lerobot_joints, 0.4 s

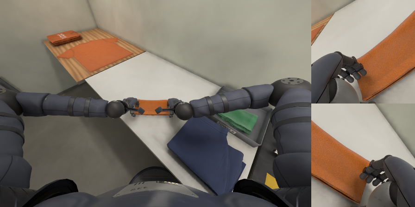R joints 86 36 -115 123 26 -72 106, 486 -86 36, 11 5 -99, 99 4 11, 52, tips 15 13 125, 21 80 125, 4 80 125, -13 81 122, -27 83 109. L joints 84 46 -112 124 24 -63 94, 490 123 37, 11 -6 -99, -98 14 -11, 52, tips 15 -13 125, 21 -81 125, 4 -80 125, -13 -81 122, -28 -83 109. Torso joints 659. Base. Head 0 52. Camera 126 0 564, 62 0 -78, 0 -100 0
{"right_j1.pos": 86.4, "right_j2.pos": 35.8, "right_j3.pos": -115.1, "right_j4.pos": 122.8, "right_j5.pos": 25.7, "right_j6.pos": -72.1, "right_j7.pos": 105.8, "right_grip.pos": 54, "right_thumb_x.pos": 15.2, "right_thumb_y.pos": 13.3, "right_thumb_z.pos": 124.6, "right_index_x.pos": 20.9, "right_index_y.pos": 79.8, "right_index_z.pos": 125.3, "right_middle_x.pos": 4.0, "right_middle_y.pos": 80.4, "right_middle_z.pos": 125.3, "right_ring_x.pos": -12.6, "right_ring_y.pos": 81.4, "right_ring_z.pos": 121.6, "right_little_x.pos": -27.3, "right_little_y.pos": 82.8, "right_little_z.pos": 109.2, "left_j1.pos": 83.7, "left_j2.pos": 46.2, "left_j3.pos": -112.0, "left_j4.pos": 124.0, "left_j5.pos": 23.9, "left_j6.pos": -63.0, "left_j7.pos": 93.8, "left_grip.pos": 54, "left_thumb_x.pos": 15.0, "left_thumb_y.pos": -13.4, "left_thumb_z.pos": 124.7, "left_index_x.pos": 21.0, "left_index_y.pos": -80.5, "left_index_z.pos": 125.4, "left_middle_x.pos": 3.9, "left_middle_y.pos": -80.3, "left_middle_z.pos": 125.4, "left_ring_x.pos": -12.5, "left_ring_y.pos": -80.8, "left_ring_z.pos": 121.6, "left_little_x.pos": -27.8, "left_little_y.pos": -83.0, "left_little_z.pos": 109.1, "t1.pos": 659.0, "forward.pos": 0.0, "left.pos": 0.0, "turn_left.pos": 0.0, "pan.pos": 0.0, "tilt.pos": 51.6}

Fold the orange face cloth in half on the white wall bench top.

{"right_j1.pos": 86.5, "right_j2.pos": 35.1, "right_j3.pos": -116.3, "right_j4.pos": 121.4, "right_j5.pos": 25.1, "right_j6.pos": -70.8, "right_j7.pos": 106.5, "right_grip.pos": 55, "right_thumb_x.pos": 15.3, "right_thumb_y.pos": 13.0, "right_thumb_z.pos": 124.6, "right_index_x.pos": 20.9, "right_index_y.pos": 79.3, "right_index_z.pos": 125.3, "right_middle_x.pos": 4.0, "right_middle_y.pos": 80.5, "right_middle_z.pos": 125.3, "right_ring_x.pos": -12.6, "right_ring_y.pos": 81.2, "right_ring_z.pos": 121.6, "right_little_x.pos": -27.3, "right_little_y.pos": 82.7, "right_little_z.pos": 109.2, "left_j1.pos": 82.9, "left_j2.pos": 46.0, "left_j3.pos": -112.2, "left_j4.pos": 122.8, "left_j5.pos": 23.0, "left_j6.pos": -62.1, "left_j7.pos": 93.9, "left_grip.pos": 54, "left_thumb_x.pos": 15.1, "left_thumb_y.pos": -13.2, "left_thumb_z.pos": 124.7, "left_index_x.pos": 21.0, "left_index_y.pos": -80.7, "left_index_z.pos": 125.4, "left_middle_x.pos": 3.9, "left_middle_y.pos": -80.6, "left_middle_z.pos": 125.4, "left_ring_x.pos": -12.6, "left_ring_y.pos": -80.6, "left_ring_z.pos": 121.6, "left_little_x.pos": -27.9, "left_little_y.pos": -82.9, "left_little_z.pos": 109.1, "t1.pos": 658.8, "forward.pos": 0.0, "left.pos": 0.0, "turn_left.pos": 0.0, "pan.pos": 0.0, "tilt.pos": 51.6}
